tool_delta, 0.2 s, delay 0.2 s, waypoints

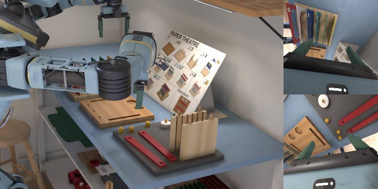R 4 617 1548, -5 100 7, 9 8 -99, 110. L -106 509 2032, 1 100 -1, 90 0 44, 110. Base. Camera 1535, 1 36 93, 100 -3 0

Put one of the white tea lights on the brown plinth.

R507508502490504499500 L500499499500499500500 B500499500
